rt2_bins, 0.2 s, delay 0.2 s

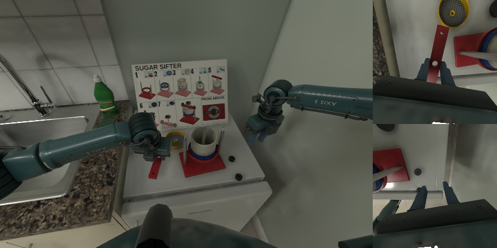R 462 -328 976, 0 1 -100, 23 -97 -1, 40. L 458 37 957, 27 -7 -96, -27 -96 -1, 26. Base. Head -8 43. Camera 111 -12 1428, 72 -11 -68, -15 -99 0

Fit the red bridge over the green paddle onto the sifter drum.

0 128 128 128 128 128 128 162 128 123 153 130 131 100 212 128 128 128 128 128
